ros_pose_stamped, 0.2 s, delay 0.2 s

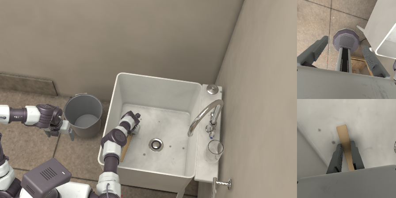R 659 -200 0, 18 -3 -98, -17 -99 -1, 23. L 395 95 416, 0 0 -100, 0 -100 0, 104. Camera -262 -376 2008, 50 5 -86, 14 -99 3
right_pose: {position: {x: 0.6591, y: -0.1998, z: -0.0002}, orientation: {x: 0.992, y: -0.085, z: 0.090, w: 0.005}}
right_gripper: {position: 0.0229}
left_pose: {position: {x: 0.3949, y: 0.0947, z: 0.4158}, orientation: {x: -1.000, y: -0.001, z: 0.001, w: 0.000}}
left_gripper: {position: 0.1040}

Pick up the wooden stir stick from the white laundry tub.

right_pose: {position: {x: 0.6590, y: -0.2004, z: 0.0490}, orientation: {x: 0.992, y: -0.085, z: 0.091, w: 0.004}}
right_gripper: {position: 0.0000}
left_pose: {position: {x: 0.3946, y: 0.0947, z: 0.4158}, orientation: {x: -1.000, y: -0.001, z: 0.001, w: 0.000}}
